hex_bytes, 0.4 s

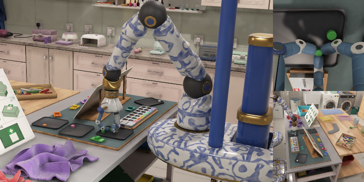R -83 595 1530, 1 100 -1, -59 2 81, 10, tips 0 -13 132, 11 7 131, -12 7 131. Base. Camera 608, 1 26 96, 100 -4 0

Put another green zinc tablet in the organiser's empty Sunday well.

7F5807737800800800FFF8008177E37CC7E57E28277E67E2800800800
